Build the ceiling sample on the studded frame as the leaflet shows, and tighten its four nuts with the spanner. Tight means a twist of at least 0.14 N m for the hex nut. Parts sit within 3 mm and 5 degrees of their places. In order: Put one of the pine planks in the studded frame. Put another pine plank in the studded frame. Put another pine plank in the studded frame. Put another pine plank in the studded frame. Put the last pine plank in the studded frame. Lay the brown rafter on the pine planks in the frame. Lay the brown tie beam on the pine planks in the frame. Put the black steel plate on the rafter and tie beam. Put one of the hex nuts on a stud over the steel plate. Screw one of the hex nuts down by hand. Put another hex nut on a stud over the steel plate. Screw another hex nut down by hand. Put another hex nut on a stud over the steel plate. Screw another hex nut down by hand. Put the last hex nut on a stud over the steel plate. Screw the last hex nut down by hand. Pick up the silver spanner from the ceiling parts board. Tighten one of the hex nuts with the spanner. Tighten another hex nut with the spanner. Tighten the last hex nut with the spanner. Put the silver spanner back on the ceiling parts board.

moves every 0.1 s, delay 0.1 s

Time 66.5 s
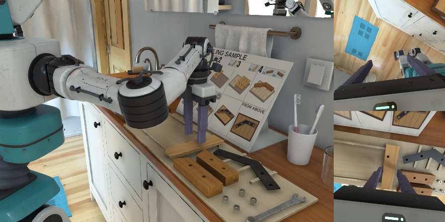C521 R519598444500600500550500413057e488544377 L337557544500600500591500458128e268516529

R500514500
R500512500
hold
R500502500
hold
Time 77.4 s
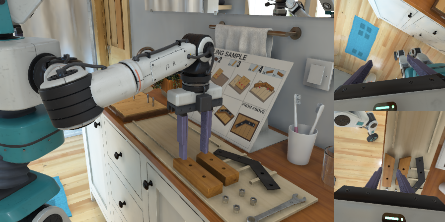C521 R517593407500600500587500549053e459537360 L337557544500600500591500458128e268516528

R504507491
hold
hold
hold
hold
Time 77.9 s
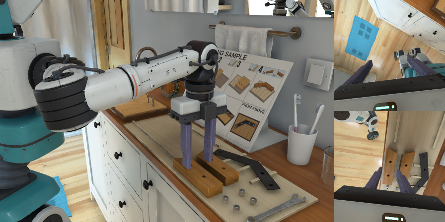C521 R518595404500600500587500549053e458538359 L337557544500600500591500458128e268516528

R500510500
R500520501
R500521500
R500517500
R500510500
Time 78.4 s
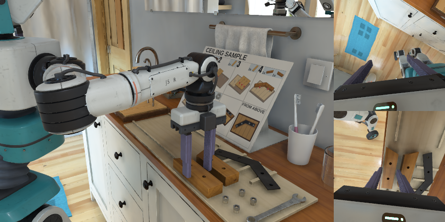C521 R518603404500600500587500549053e458539359 L337557544500600500591500458128e268516528

hold
hold
R500499500501499500460
R500499500501499500460
R500500500500500500460
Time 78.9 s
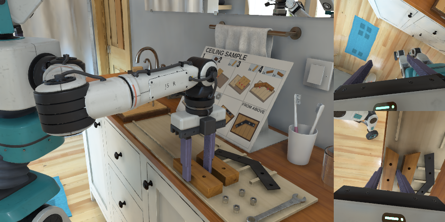C521 R518604404500600500587500550053e458539359 L337557544500600500591500458128e268516528

hold
hold
R500500500500500500490
R500500500500500500490e500503500
R500500500500500500490e501505500
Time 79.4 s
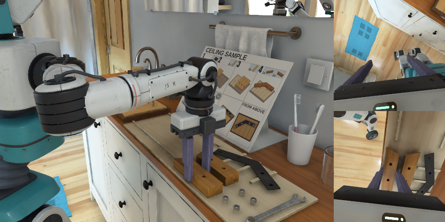C521 R518604404500600500587500550043e458540359 L337557544500600500591500458128e268516528

Re500501500
hold
R500500500
hold
hold
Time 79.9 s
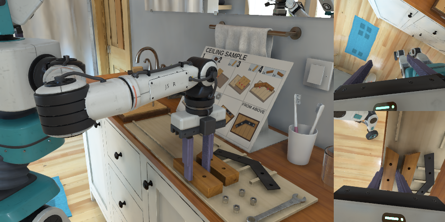C521 R518604404500600500587500550043e458540359 L337557544500600500591500458128e268516528

hold
R500489500
R500476501
R498464503500502500500
R496459509500504500500e507493503
R490469522500510500500e511492505
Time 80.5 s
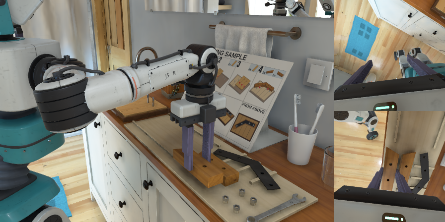C521 R517592405500600500588500548043e459537360 L337557544500600500591500458128e268516528

R485484536500515501500e515490507
R482495542500518501500e518491509
R482499543500519500500e521494511
R482500543501519500500
R482500543501518501500
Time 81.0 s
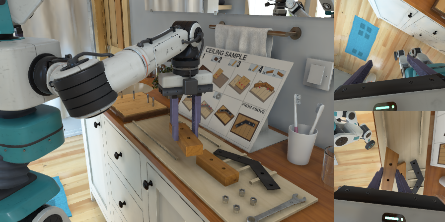C521 R509585426501600499598499519043e470532365 L337557544500600500591500458128e268516528

R482500543501518501500
R482500543501519500500
R482500543501519500500
R482500542501519500500
R482500542501519501500e538513538
